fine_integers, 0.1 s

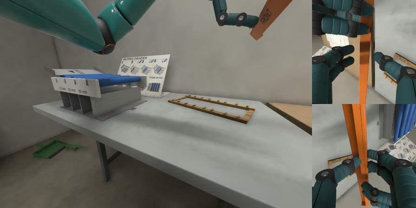R 412 7 1031, 21 64 -74, 0 76 66, 8, tips 0 -13 145, 12 12 146, -12 12 146. L 472 20 1032, 0 -71 -71, 3 71 -70, 33, tips 0 26 146, 12 -25 147, -12 -25 147. Base. Head 34 17. Camera 168 53 918, 79 54 -30, 56 -83 0
41237,727,103111,1175,27526,10270,752,0,-1282,14485,1151,1180,14550,-1152,1179,14599,47211,1953,103243,432,28936,-11935,3345,0,2570,14568,1151,-2471,14699,-1151,-2501,14678,0,0,0,5980,3038

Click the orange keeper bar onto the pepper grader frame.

41233,726,103126,1169,27516,10268,2,0,41,13948,1151,97,14070,-1152,-61,14043,47212,1967,103243,429,28935,-11934,2508,0,2070,14568,1152,-1871,14699,-1151,-2001,14678,-2,-11,-3,5970,3052
